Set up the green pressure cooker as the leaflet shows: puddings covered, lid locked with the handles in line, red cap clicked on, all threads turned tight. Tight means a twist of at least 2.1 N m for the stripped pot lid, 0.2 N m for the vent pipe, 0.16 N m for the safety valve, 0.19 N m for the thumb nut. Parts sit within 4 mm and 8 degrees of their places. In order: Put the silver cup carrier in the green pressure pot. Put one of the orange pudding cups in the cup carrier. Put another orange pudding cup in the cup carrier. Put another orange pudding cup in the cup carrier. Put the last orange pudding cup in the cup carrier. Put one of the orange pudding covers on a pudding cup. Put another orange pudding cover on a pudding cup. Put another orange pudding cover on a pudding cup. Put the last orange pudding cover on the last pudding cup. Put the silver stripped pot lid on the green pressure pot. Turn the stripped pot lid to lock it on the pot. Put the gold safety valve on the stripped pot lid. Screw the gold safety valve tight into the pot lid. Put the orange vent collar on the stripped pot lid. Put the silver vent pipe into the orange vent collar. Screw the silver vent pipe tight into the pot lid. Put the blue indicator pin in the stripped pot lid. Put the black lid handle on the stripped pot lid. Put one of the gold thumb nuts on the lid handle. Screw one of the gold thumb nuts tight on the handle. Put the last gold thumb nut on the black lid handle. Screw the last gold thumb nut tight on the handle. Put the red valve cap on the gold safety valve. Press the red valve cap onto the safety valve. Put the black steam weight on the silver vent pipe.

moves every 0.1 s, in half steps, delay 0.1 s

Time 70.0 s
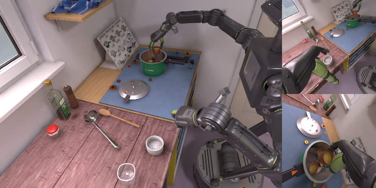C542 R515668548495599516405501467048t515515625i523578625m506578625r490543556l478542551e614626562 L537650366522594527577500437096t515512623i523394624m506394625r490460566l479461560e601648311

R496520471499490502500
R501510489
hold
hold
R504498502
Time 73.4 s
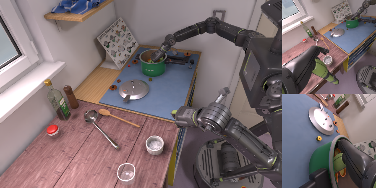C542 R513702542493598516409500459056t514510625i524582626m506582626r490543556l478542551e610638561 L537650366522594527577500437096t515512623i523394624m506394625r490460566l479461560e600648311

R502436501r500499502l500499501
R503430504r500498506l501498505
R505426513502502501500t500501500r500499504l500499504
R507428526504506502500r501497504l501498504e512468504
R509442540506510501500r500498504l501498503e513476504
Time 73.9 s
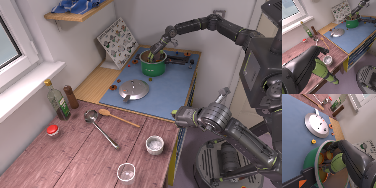C542 R513685543492598517408500460057t514510625i524582626m506582626r490541560l478540555e612633562 L537650365522594527577500437096t515512623i523394624m506394625r490460566l479461560e600648311

R512460548506512501500l501499503e517486506
R513478551505512503500r500500502
R511486546505510503500r500500502l500500501
R507494526504506502500l500500501
R503496508r500501501l500500501
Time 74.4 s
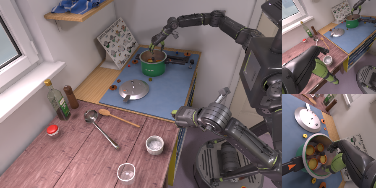C542 R516676555493597523405500469056t514511625i524582626m506582626r490539564l479539558e617629564 L537650366522594526577500437096t515512623i523394624m506394625r490460566l479461560e601647311

Rr500501501
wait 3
R503498499
R501498498
hold
R503498499
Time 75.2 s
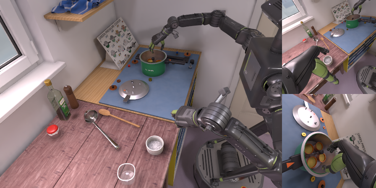C542 R516675556492597523405500470056t514511625i524582626m506582626r490540566l478539559e617629564 L537650366522594527577500437096t515512623i523394624m506394625r490460566l479461560e601648311

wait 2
Rt501499500i500501500m500500499
Rt500495501i498507501m499489496
Rt500486500i495515500m499470479
Rt500481499i494517500m500464461
Rt501482497i494516497m500475457
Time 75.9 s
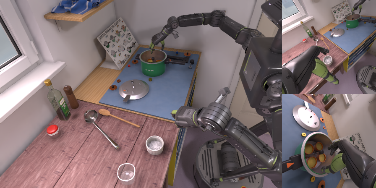C542 R516675556492597523405500470059t515502625i520593626m506560613r490540566l478539559e617629564 L537650366522594527577500437096t515512623i523394624m506394625r490460566l479461560e601647311

Ri496509498m500491474
Rt500495499m501498490
Rm501500495
hold
Rm500500497
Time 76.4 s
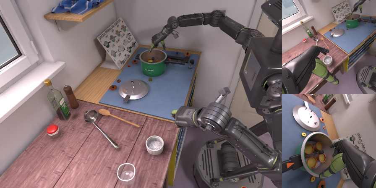C542 R516675556492597523405500470072t515487623i516606624m506544576r490540566l478539559e617629564 L537650366522594527577500437096t515512623i523394624m506394625r490460566l479461560e601647311

R505492509502502501500t500517502i499489502
R507480526504506500500
R511480546506512501500t500514501i500487501
R514496563508516502500t500509500i500489500
R516514577510518503500t500510500i500490500
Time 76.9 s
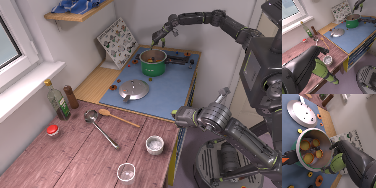C542 R517673563494596527403500476048t515504625i515592626m506543574r490540566l478539559e618628564 L537650365522594527577500437096t515512623i523394624m506394625r490460566l479461560e601647311

R517524587512520504500t500511500i500490500e514506507
R519534588513520502500t500510500i500490500e511506505
R517544582513518502500t500509500i500490500e507510504
R517554575511518501500t500498499i500498499e499516502
R515556565508516502500t500504499i500494499m500500499r500500499l501501500
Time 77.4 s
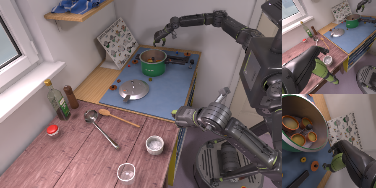C542 R522682587498592538400500494026t515519625i515576626m506543574r490540566l478539559e622631566 L537650366522594526577500437096t515512623i523394624m506394625r490460566l479461560e601648311

R512554553508512502500m500501500r500500501
R509552545506510501500t500504500i500496500m500500501
R506546532506508501500t500499500i500500501m500500501r500500501
R505542521504506500500t500504500i500496500m500500499r500500499
R505530509t500502500i500499500m500500499r500500499
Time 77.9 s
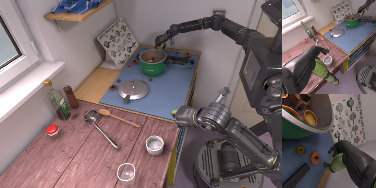C542 R524696599502590543400500504022t515521624i515573625m506543575r490540567l479539559e621636566 L537650366522594526577500437096t515512623i523394624m506394625r490460566l479461560e601648311

R504512502t500504500i500495499
Rt500500501i500501500m500500501
Rt500499500
Rt500499500
hold
R500500500
R500512500
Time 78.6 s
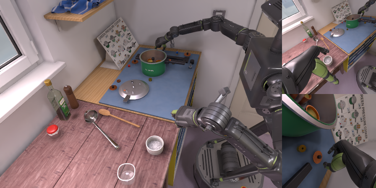C542 R524700600503590544400500505020t515522624i515572625m506543574r490540566l479540559e620637566 L537650366522594526577500437096t515512623i523394624m506394625r490460566l479461560e601648311

R501526498
R503532499
R503532499
R502526501
R502520501502500501500
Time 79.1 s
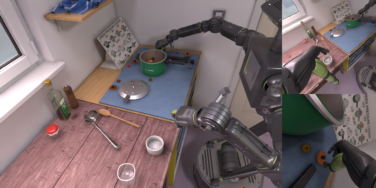C542 R524707600503590543400500505020t515522624i515572625m506543574r490540566l479540559e618640565 L537650366522594526577500437096t515512623i523394624m506394625r490460566l479461560e601648311

R501510498
hold
hold
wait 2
Rt500505500i500496500
hold
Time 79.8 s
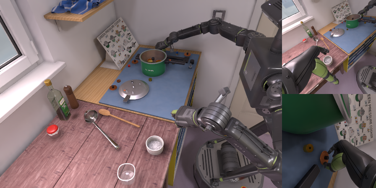C542 R524710600502590544400500505020t515522624i515572625m506543574r490540566l479540559e618641565 L537650366522594526577500437096t515512623i523394624m506394625r490460566l479461560e601648311

Rt500505500i500495500
Rt500504500i500495500
Rt500504500i500495500
Rt500504500i500495500
Rt500504500i500495500
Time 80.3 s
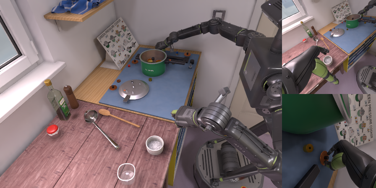C542 R524710600502590544400500505010t515529624i515565625m506543574r490540566l479540559e618641565 L537650366522594526577500437096t515512623i523394624m506394625r490460566l479461560e601648311

Rt499504500i500495500
Rt500504500i501495500
Rt500501500i500499500
Rt501505498i501495498m500500499
Rt501509497i501491497m500500497r500500497l500500498
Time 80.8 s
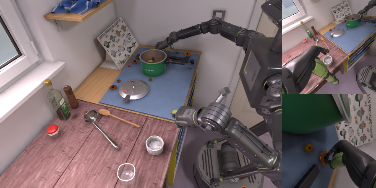C542 R524710600502590544400500505004t515533625i516560626m506544574r490540566l479540559e618641565 L537650366522594526577500437096t515512623i523394624m506394625r490460566l479461560e601648311

R503494499t501511496i502489496
R500470496m500500497r500500497l500500497
R497442492500498500500t501511497i502489497m500500497r500500497
R494426481500494500500m500500497r500500497l501500498e507470504 Le497500501
R489418472500490500500t501509498i501491497m500500497r500500497l501501498e502464501
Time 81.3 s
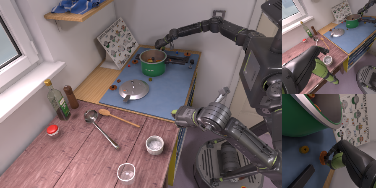C542 R523702599502590544400500504002t515534624i516559625m506544570r490540562l479540556e619639565 L537650366522594526577500437096t515512623i523394624m506394625r490460566l479461560e601648311

R481410462500486500500t500505499i500495498m500500497r500500497l500501498
R476406453500482500500t501504499i500496499m500500497r500501498l500500498
R469412440500478500500l500500499
R465422431500474500500r499502500
R462444423500472500500
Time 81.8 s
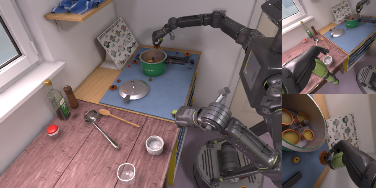C542 R516679586494590544401500487003t515533624i516559626m507544566r490541559l479540553e619631565 L537650366522594526577500437096t515512623i523394624m506394625r490460566l479461560e601647311

R460466422500472500500
R464482429498472499500
R468490438498476499500e469496482
R476506453500482500500e476498486
R485518468499488502500e480502490
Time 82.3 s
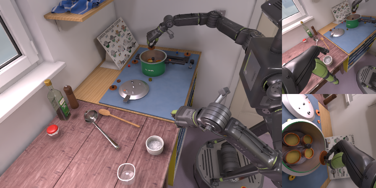C542 R505672567484590541407500463003t516533624i516559626m507544566r490542559l479540553e611628561 L537650366522594527577500437096t515512623i523394624m506394625r490460566l479461560e601647311

R495516487499494502500e493506496
hold
hold
hold
R502512501498500499500
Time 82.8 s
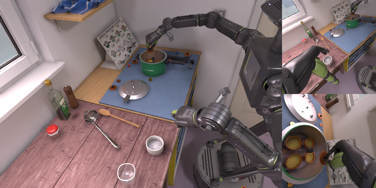C542 R504675564482590540409500459003t516533624i516559626m507544566r490542559l479540553e609629560 L537650366522594526577500437096t515512623i523394624m506394625r490460566l479461560e601647311

R499528502
R499540502498500499500
R501546503
R504552502
R504554500
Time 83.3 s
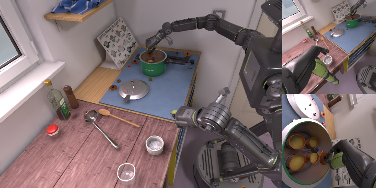C542 R503685565483590539409500459003t516533624i516559626m507544566r490542559l479540553e608632560 L537650366522594527577500437096t515512623i523394624m506394625r490460566l479461560e601647311

R503548499
R503538499
R503528499
R502520501
hold
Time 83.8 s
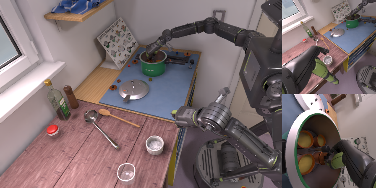C542 R503696565483590539409500459003t516533624i516559626m507544566r490542559l479540553e607638559 L537650366522594527577500437096t515512623i523394624m506394625r490460566l479461560e601647311

R503500499
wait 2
Rt500503499i501496499m500500501l500500501
R503496499t500501500i500499500l500500501
Rt500499500i500501500m500500499l500500499
R502494501t500497500i499503500m500500499l500500499
R502492501t500495500i499505500
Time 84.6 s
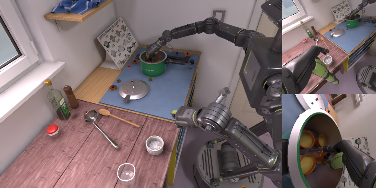C542 R503697565483590539409500459004t515532625i516560626m507544566r490542559l478540554e607638559 L537650366522594527577500437096t515512623i523394624m506394625r490460566l479461560e601647311

R502488501t500495500i499506500m500500502r500500502l500500502
R503466499t500497500m500501504l500500503e498484499
R503440499m500500504l501500503e500472500
R506420501500502500500m500501504r500500502l500500503e504468502
R513416504500508500500i500499500m500500502r500500502e513468504
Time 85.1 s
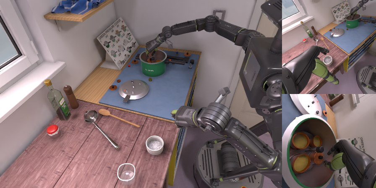C542 R503688565483590539409500460013t515527624i515567626m507544569r490542561l478540556e608635560 L537650366522594526577500437096t515512623i523394624m506394625r490460566l479461560e601647311

R540438518500530500500m500500502r500500502l500500502e527468513
R567472531501552498500m499500502r500500502
R583490539500564500500
R591500542500570500500m500500502
R591512545500572500500r500499501l501499501
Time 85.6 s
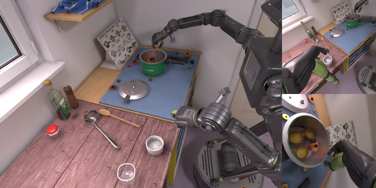C542 R519677572499590543400500499013t515527624i515566626m506544572r490542564l478540558e618628564 L537650365522594527577500437096t515512623i523394624m506394625r490460566l479461560e601647311

R591520545500574500500
R592526543501574498500m500499501e521504508
R592530543501572498500r500499501e517504506
R593530546501572498500e517508506
R595532547499572497500e515508505
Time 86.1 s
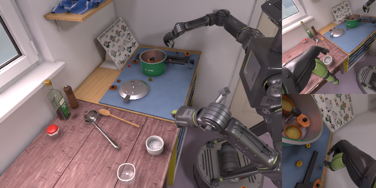C542 R545683583526590534422499563012t515527624i515566626m507543574r490541565l478539559e626629567 L537650366522594527577500437096t515512623i523394624m506394625r490460566l479461560e601647311

R593530546499572497500
R590528544501568498500
R583528541499564497500
R575526537499558497500
R566524533499550497500
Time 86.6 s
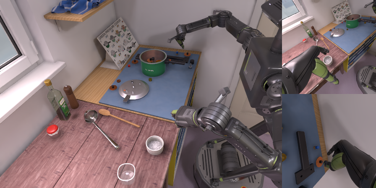C542 R567691594541590513469500595012t515527624i515566626m507543574r490540566l478539559e631633569 L537650366522594526577500437096t515512623i523394624m506394625r490460566l479461560e601647311

R557526528501542498500
R542532519500530500500
R530534512500520500500
R515522505500510500500
hold
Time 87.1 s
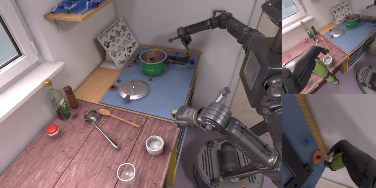C542 R581700600544590497505500600012t515527624i515566626m507543574r490540566l478539559e634636570 L537650366522594526577500437096t515512623i523394624m506394625r490460566l479461560e601647311

hold
hold
hold
R502512501t500496500i500505499
R500528500t500495500i500506499
R500534500
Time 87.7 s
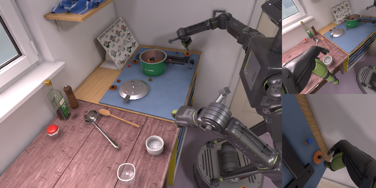C542 R581702600543590497506500600015t515526624i515568625m507543574r490540566l478539559e633636570 L537650366522594527577500437096t515512623i523394624m506394625r490460566l479461560e601647311

R500532500
R503526499
R503520499
R503510499
hold
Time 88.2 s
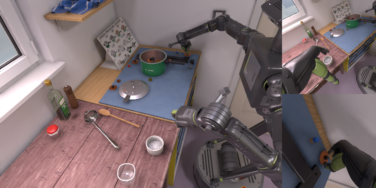C542 R581710600544590497505500600020t515523624i515572625m507543574r490540566l478539559e631639569 L537650366522594526577500437096t515512623i523394624m506394625r490460566l479461560e601647311

hold
Rt500506500i500496500
hold
hold
Rt500504500i500496500
Rt500504500
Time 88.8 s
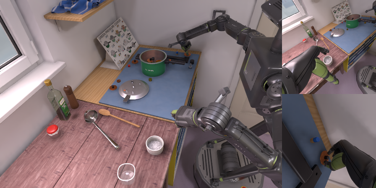C542 R581710600543590497505500600012t515528624i515568625m507543574r490540566l478539559e631639569 L537650366522594526577500437096t515512623i523394624m506394625r490460566l479461560e601647311

Rt500504500i500496500
Rt500504500i500496500
Rt499504500i500496500
Rt499504500i500496500
Rt500504500i501496500
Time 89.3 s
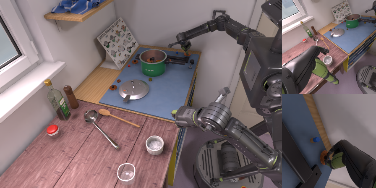C542 R581710600543590497505500600004t515534625i515563625m507543574r490540566l478539559e631639569 L537650366522594526577500437096t515512623i523394624m506394625r490460566l479461560e601647311

Rt500501500i500499500
Rt501506498i501495498m500500499r500500499
Rt501510497i501491497m500500497r500500497l501500497
Rt501511496i501489497
R501494498t501511496m500500497r500500497e493494501
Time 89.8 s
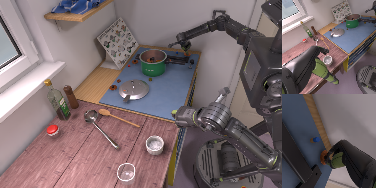C542 R581710600543590497505500600002t515535624i516561625m507543573r490540565l479539559e631639569 L537650366522594526577500437096t515512623i523394624m506394625r490460566l479461560e601647311

R496472496500498500500i502489497m500500497r500500497l501500498e497488496
R486448488500496500500m500500497l501500498e498484499
R471442477500492500500m500500497r500500497l500500498e488484496
R454442466500488500500m500500497r500501497l500500498
R439444457500484500500
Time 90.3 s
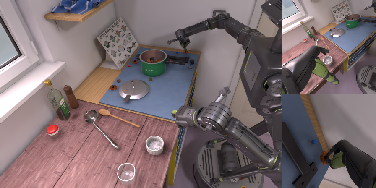C542 R576700597544590500501500600001t515536624i516561625m507543568r490540560l479539554e630636569 L537650366522594526577500437096t515512623i523394624m506394625r490460566l479461560e601647311

R425448448500482500500m500500497r500501498l500501498
R417448441500480500500
R415446438500478500500
R413446437500476500500t502511497m500501498r500501498l500501499e429474463
R412446439500476500500e430470457
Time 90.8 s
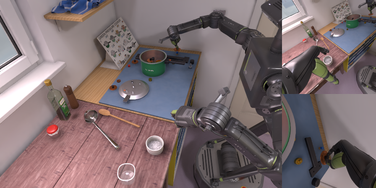C542 R556687584543590507484500599001t515536624i516561625m507543565r490541558l478540552e616631564 L537650366522594526577500437096t515512623i523394624m506394625r490460566l479461560e601647311

R414448440500478500500e430476452
R417454441500478500500m500501499r500502499l500501499e434482449
R425462445500480500500e441484448
R431468450499482502500e447488449
R437476456499484502500e455492451
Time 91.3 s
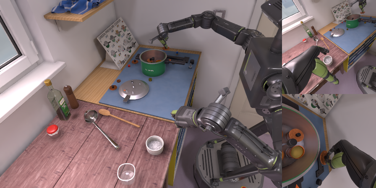C542 R530674566541590516462500593002t515536624i516561625m507545563r490543555l478542551e598624551 L537650365522594526577500437096t515512623i523394624m506394625r490460566l479461560e601647311

R447488463499484502500
R460506472502488501500
R475518483502492501500
R488514492
R500504500
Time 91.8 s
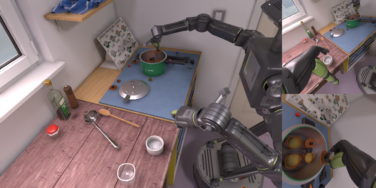C542 R518674558539590521452500588002t515536624i516561625m507545563r490544555l478542551e588624541 L537650365522594527577500437096t515512623i523394624m506394625r490460566l479461560e601647311

hold
hold
hold
hold
R507512499501500503500
R510528498502500505500
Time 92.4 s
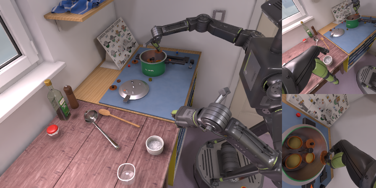C542 R518674558539590521452500588002t515536624i516561625m507545563r490544555l478542551e588625540 L537650365522594527577500437096t515512623i523394624m506394625r490460566l479461560e601647311

R509542500502500505500
R506550501
R504554500
R502554501
R502548501e490522493
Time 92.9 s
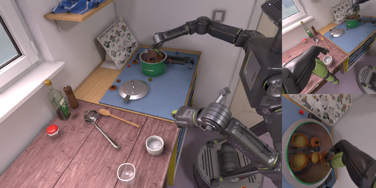C542 R519685558536591522452497588002t515536624i516561625m507545563r490544555l478542551e589630543 L537650365522594527577500437096t515512623i523394624m506394625r490460566l479461560e601647311

R504540502e494516495
R504530500e496512496 Le497500501
R504520502
R502510501
R502500501
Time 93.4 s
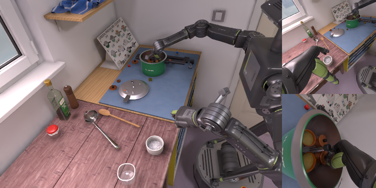C542 R519697558536591522452498588002t515536624i516561625m507545563r490544555l478542551e588635542 L537650365522594527577500437096t515512623i523394624m506394625r490460566l479461560e601647311

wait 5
R503500504
hold
hold
hold
Rt501505498i500494498
R502498501t501500500i500499500
R502496501t500498500i500502500
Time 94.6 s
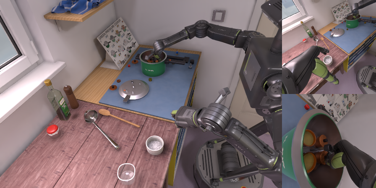C542 R519697558536591522452497588002t515536624i516561625m507545563r490544555l478542551e588635542 L537650365522594527577500437096t515512623i523394624m506394625r490460566l479461560e601647311

Rt500496500i500505500
R504494502t500493500i500506500m500500502r500499502l500499501
R504488502i500504500m500498506r500496504l501497503
R504472502i500501500m500499506r500499505l500499504
R502454501t500499500m499500506r500499503l501499503
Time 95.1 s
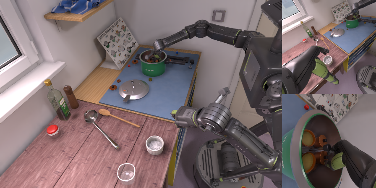C542 R519697558536591522452497588011t515530624i516566626m507545564r490543556l478541551e588634542 L537650365522594527577500437096t515512623i523394624m506394625r490460566l479461560e601647311

R502440501m500500502r500500506l501499506
R504434502m500500502
R502432501m500500502r500499505
R502436501
R502444501m500500502e497472492
